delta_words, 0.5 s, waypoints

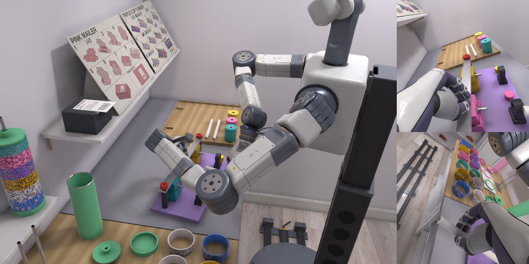R 165 733 939, -2 100 2, -48 1 -87, 10, tips 15 34 124, 23 59 125, 6 59 126, -10 42 56, -22 42 51. L -47 739 1072, 33 93 17, -1 19 -98, 1, tips 16 -40 123, 24 -57 125, 7 -56 124, -10 -40 66, -22 -39 60. Base. Camera 861, 1 50 87, 100 -1 0

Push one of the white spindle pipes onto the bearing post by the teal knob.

R right 3 down 45 near 72 ccw 10 close 10t502519493i498490496m499490496r499501500l501499501 L down 16 near 1 tipnear 1 close 1t500493498i499505499m499504499r500500498l501500497 B500500500
